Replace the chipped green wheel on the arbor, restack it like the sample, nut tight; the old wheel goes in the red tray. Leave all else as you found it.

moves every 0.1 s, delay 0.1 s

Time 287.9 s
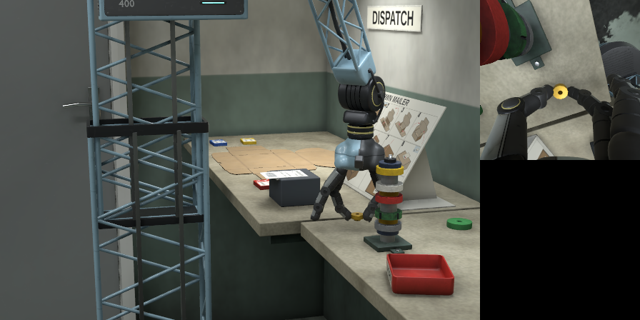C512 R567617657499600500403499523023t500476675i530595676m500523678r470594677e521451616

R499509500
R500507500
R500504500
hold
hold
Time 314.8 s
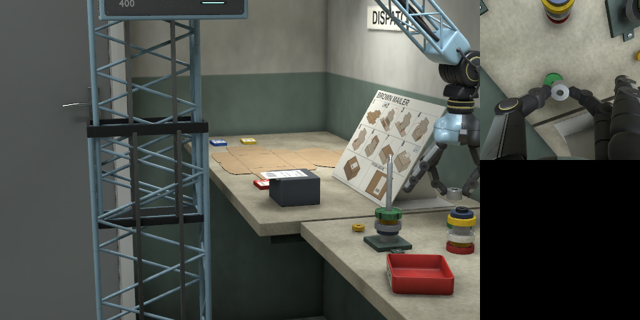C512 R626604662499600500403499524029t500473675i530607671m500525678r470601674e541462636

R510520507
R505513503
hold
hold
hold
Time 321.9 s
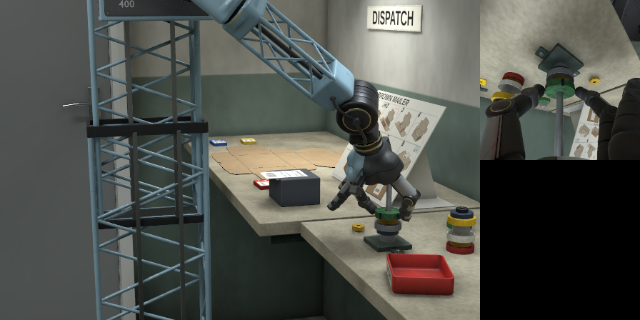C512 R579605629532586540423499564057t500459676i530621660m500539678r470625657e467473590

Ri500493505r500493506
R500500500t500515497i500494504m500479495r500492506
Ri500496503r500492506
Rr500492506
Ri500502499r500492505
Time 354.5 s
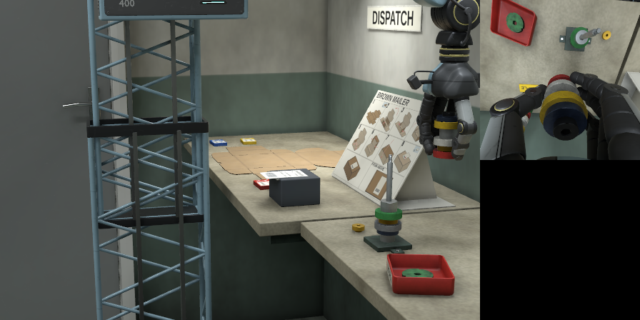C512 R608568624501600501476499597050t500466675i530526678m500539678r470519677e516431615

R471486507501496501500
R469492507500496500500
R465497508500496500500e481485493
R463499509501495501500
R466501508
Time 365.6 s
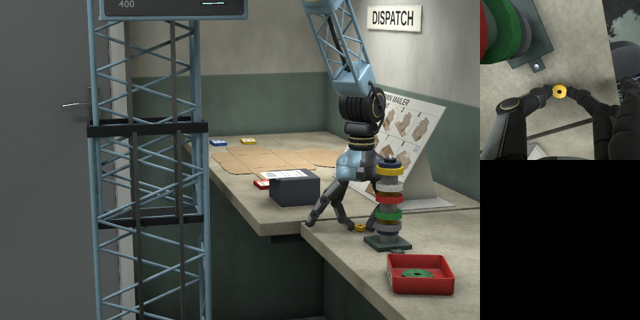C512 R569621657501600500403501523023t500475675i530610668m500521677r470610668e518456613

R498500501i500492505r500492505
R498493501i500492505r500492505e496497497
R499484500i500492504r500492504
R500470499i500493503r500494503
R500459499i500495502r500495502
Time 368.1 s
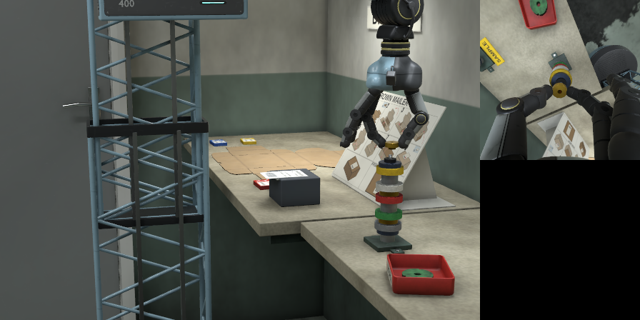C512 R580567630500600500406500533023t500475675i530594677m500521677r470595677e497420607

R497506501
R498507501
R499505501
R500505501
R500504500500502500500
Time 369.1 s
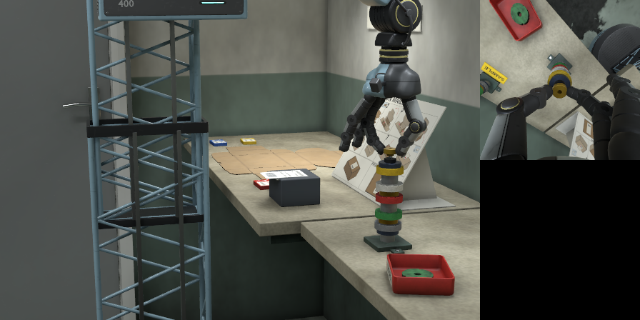C512 R580570631500600500431500572023t500475675i530594677m500521677r470595677e505414614

R501500500500546500500
R500501500500546500500
R500501500500547500500
R501500500500548500500
R501501500500549500500
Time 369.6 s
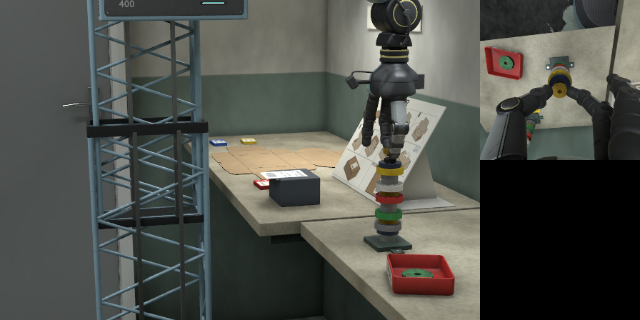C512 R580570631501600500511500599023t500475675i530594677m500521677r470595677e513407624

R501501500500550500500
R501501500500551501500
R501501500500552501500
R501501500499552500500
R501501500499552500500
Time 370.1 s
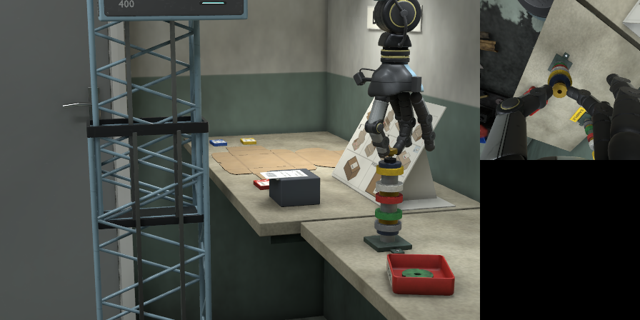C512 R580570630500600500583500556023t500475675i530594677m500521677r470595677e520402632

R501501500500552500500
R501501499500553500500
R500501499500553500500
R500501500499552500500
R500501500499552500500
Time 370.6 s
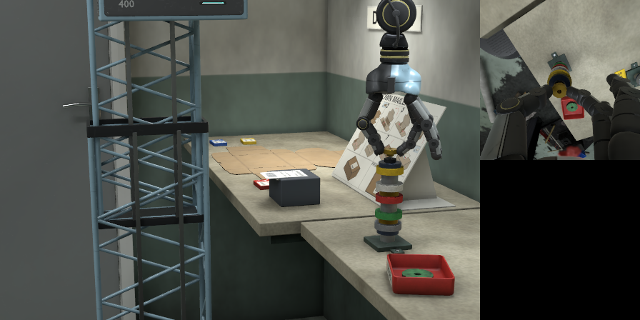C512 R580570630500600500589500454023t500475675i530594677m500521677r470595677e530398647

R500501499500553500500
R500501500500553500500
R500501500500552500500
R500501500500552500500
R500501500500553500500
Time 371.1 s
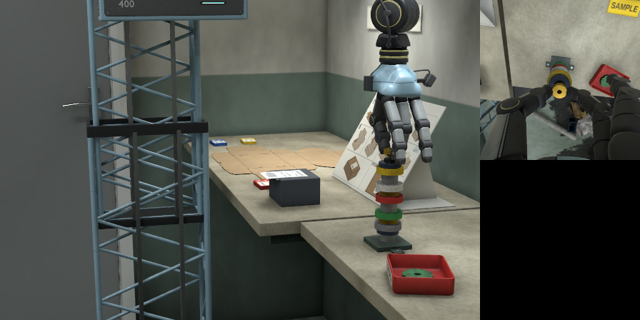C512 R580570630501600500520500402023t500475675i530594677m500521677r470595677e535398656

R500501500500553501500
R500501500500552501500
R500501500499552500500
R500500500499552500500
R500500500500553500500
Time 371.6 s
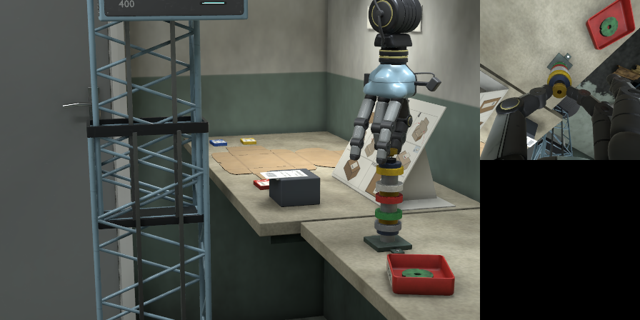C512 R580570630500600500423500436023t500475675i530594677m500521677r470595677e544399671

R500500500500553500500
R501499500500552501500
R501499500500552501500
R501499500499551500500
R500499500499547500500
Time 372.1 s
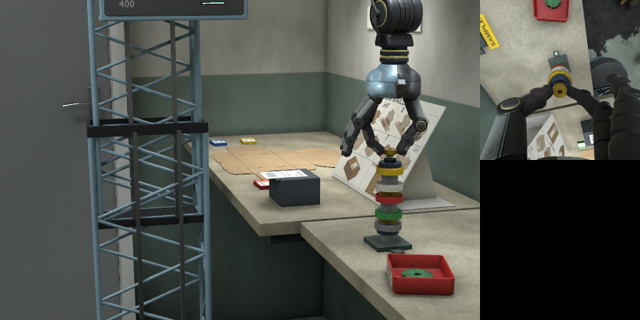C512 R580570631500600500404500528023t500476675i530594677m500522678r470595677e550403684

R500499500500530500500
R500499500
hold
hold
Rt500508498m500487496
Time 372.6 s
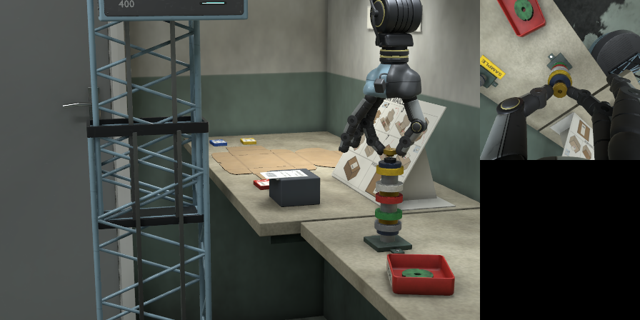C512 R580570631500600500415500553023t500476675i530594677m500522678r470595677e552405688

R500499499500499500500t500501500m500499500
R500499499500498500500t500499500m500501500
R500500499500496500500
R500500500500488500500t500499499m500500499
R499500500500477500500t500498499
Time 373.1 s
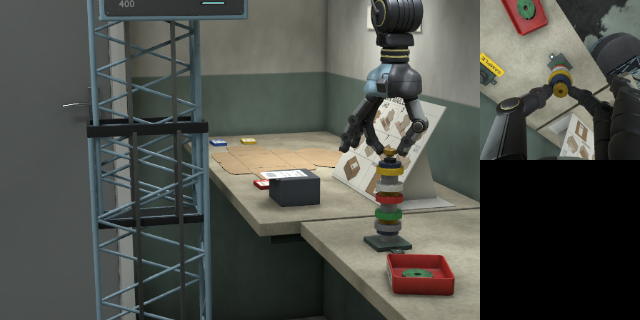C512 R580570630500600500412500548027t500474675i530594677m500525678r470595677e552405688

R499500500500463500500t500495500i500502499m500503499r500502499
R499500500500453500500t500494501i500516492m500505500r500516492
R500500500501449500500t500495501i500517491m500506500r500522487
R499500500501448500500i500516490m500503501r500520487
R499500500501448499500i500514490m500501500r500515489
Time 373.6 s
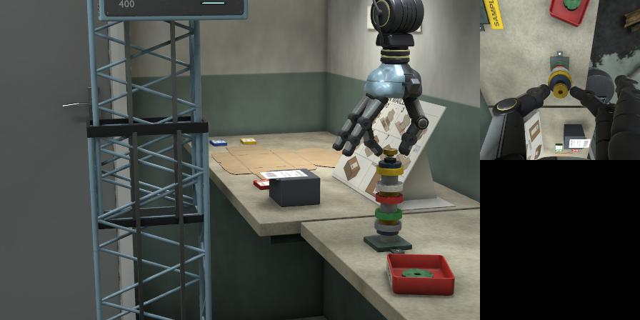C512 R580570630499600500407499463039t500469676i530610668m500530678r470614666e546401676

R500500500501448499500i500514489r500510492
R500500500500448500500
R499500500500448500500i500506495r500503497
R499500501501448500500r500502498
R499500500501448500500
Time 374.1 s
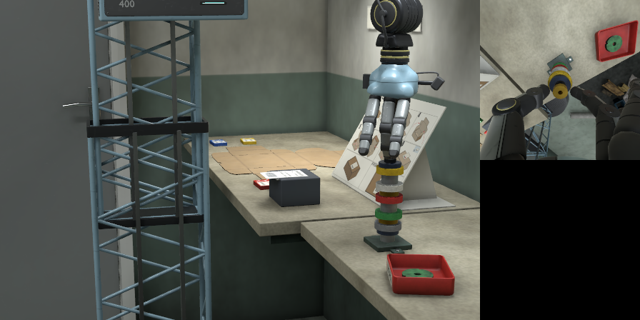C512 R580570630500600499470499405039t500468676i530624657m500530678r470623658e541398666

R499500499501448500500
R500500500501448500500
R500500500501449499500
R499500500501449499500
R499500500500448500500
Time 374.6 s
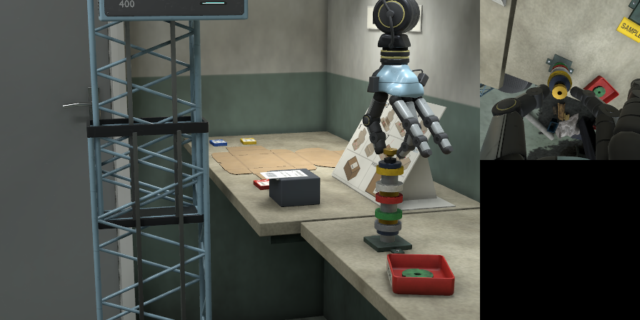C512 R580571630500600500562500422039t500468676i530625657m500530678r470624657e534398654

R499500500500448500500
R500500500501449500500
R499500499501449500500
R499500499500448500500
R500500501500448500500
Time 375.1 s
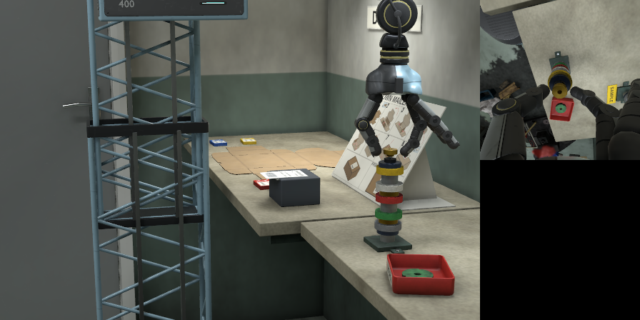C512 R580571630500600500600500508039t500468676i530625657m500530678r470624657e527399643

R501500501501448500500
R500500499501449500500
R499501499500450500500
R499501501500450500500e483512475
R500500501501451500500
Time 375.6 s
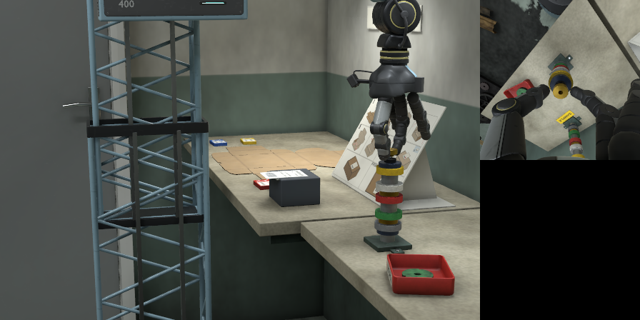C512 R580571631500600499550501587039t500468676i530625657m500530678r470624657e519403631

R500500499501453500500
R500500499501454499500
R500500501500454499500
R500501501500455500500
R500500500500455500500
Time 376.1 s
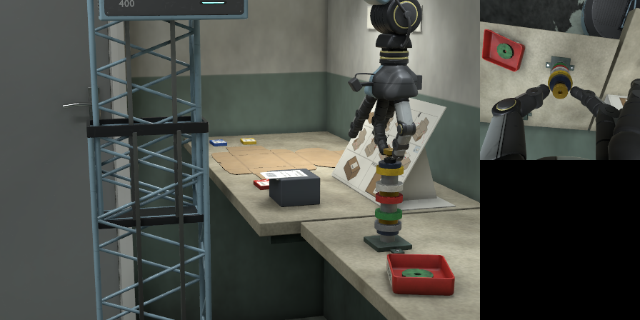C512 R580571631500600500464500593039t500468676i530625657m500530678r470624657e510410619

R500500500500455500500
R499500500500456500500e483518481
R499500500500457500500e476529473
R499501499501470500500
R500500499500487500500e493510492
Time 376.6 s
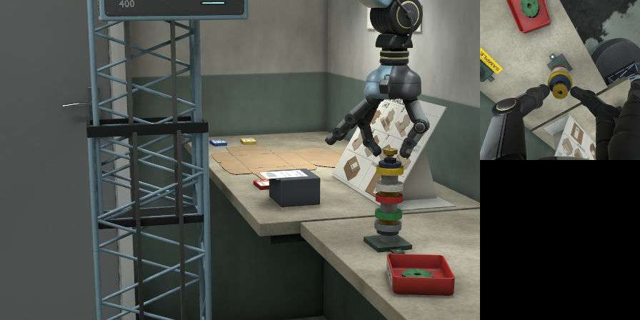C512 R580571631500600500408500538039t500468676i530625657m500530678r470624657e501419609

hold
hold
Rt500501500
Rt500504500m500496500
Rt500505500m500493500
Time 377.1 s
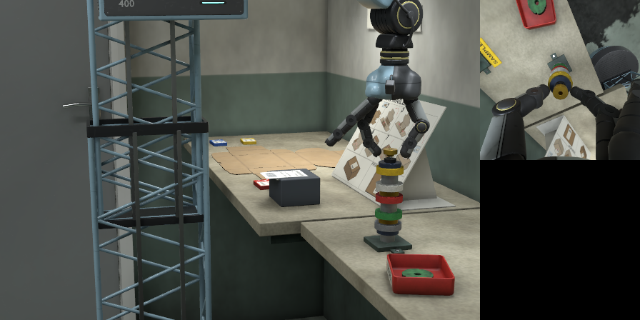C512 R580571630500600499406500533037t500469676i530625657m500530678r470624657e500422607

Rm500496500
Rt500505500m500495500
Rt500505500m500501500
Rt500501500m500499500
Rt500503499i500498502m500493498r500498502
Rt500507497i500494505m500485495r500493506
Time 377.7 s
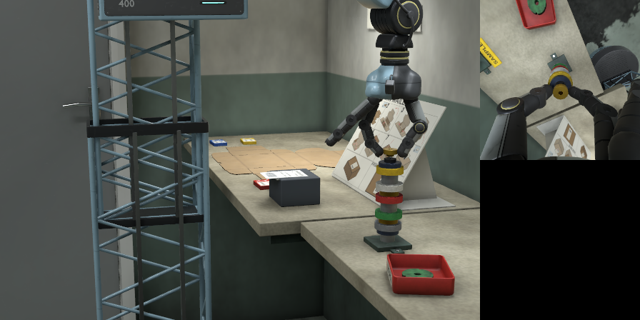C512 R580571630500600499406500533028t500475676i530624657m500525678r470624657e500422607

Rt500511496i500493506m500480493
Ri500493506r500492506
R500500500500508500500t500511496i500492506r500492506
R500500500500519499500i500492506r500492506
R500500501500530500500i500492506r500492505e515481516
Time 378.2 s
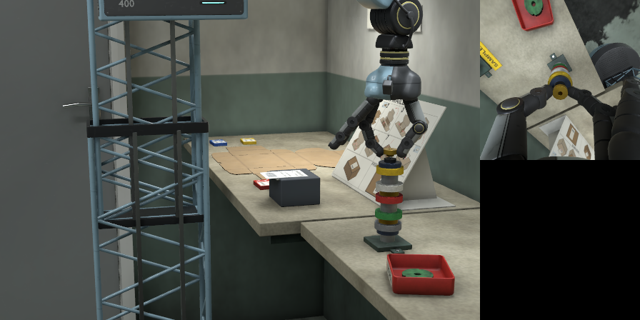C512 R580571630500600500409500541024t500476675i530615666m500523677r470614666e500422608

R500500501500539500500i500492505r500492505e528469531
R500500500500544500500i500494504r500492505
R500499500500546500500i500498501r500492505
R499499499500546500500i500497502r500492504
R500500500500547500500
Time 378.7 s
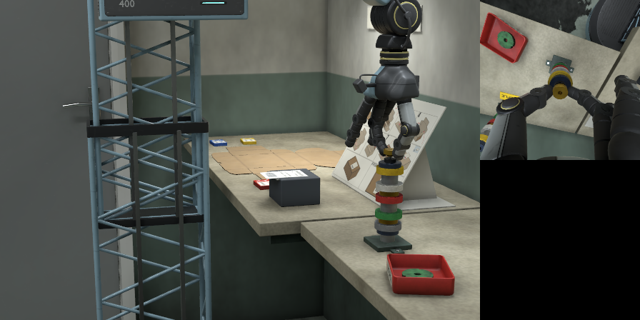C512 R580571631500600500463500593024t500476675i530606671m500523677r470602673e509411618

R500500500500547500500
R499500500500548500500i500499500r500496501
R499500500500549500500
R500500500499551501500
R500500500499552501500i500497501
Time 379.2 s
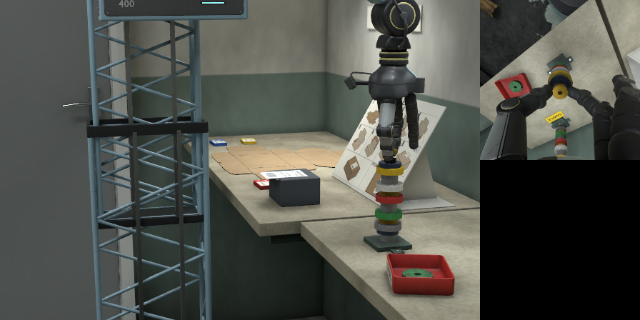C512 R580571630501600500550499587024t500476675i530603673m500523677r470594676e517405628

R500500500500552500500i500495502
R499500500500552500500
R499500501500553500500i500495502
R500500501500553500500
R500500500500552501500
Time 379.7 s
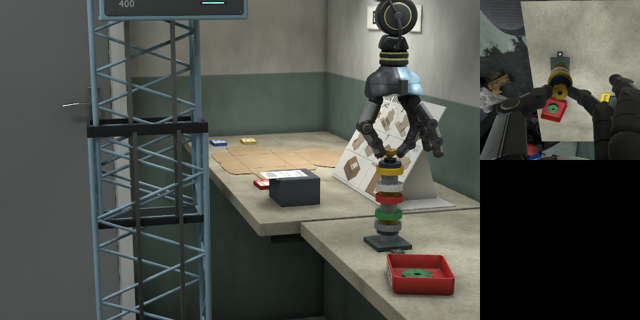C512 R580572630501600500600499496024t500475675i530597675m500522677r470594676e527400643

R500500500500552501500
R500500501499552500500
R500500501499552500500
R500500501500552500500
R500500500500552500500
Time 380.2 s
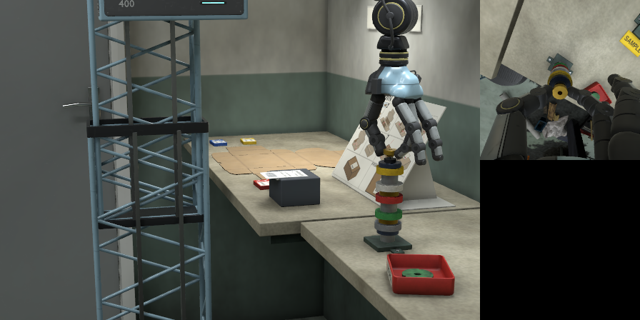C512 R580572630500600500560500420024t500475675i530596676m500522677r470594676e534399652

R500500500499552501500
R501500500499552501500
R501500500500552500500
R500500500500552500500
R500500500500552500500
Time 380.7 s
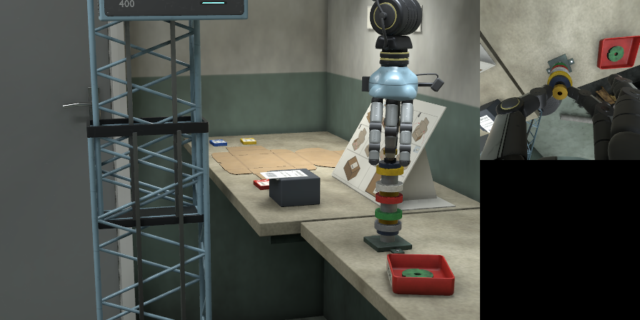C512 R580572630500600500458500409024t500475675i530596676m500522677r470594676e542399666

R500500501499552500500
R500500500499552500500
R500500500500552501500
R501500500500552501500
R501500500499552500500
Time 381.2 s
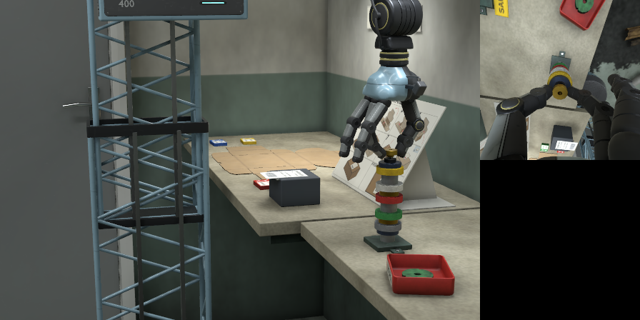C512 R580572630500600500401500484024t500476675i530596676m500522677r470594676e549403679

R500500500499552500500
R500500500500550500500
R500500500500535500500
hold
R500500500500502500500
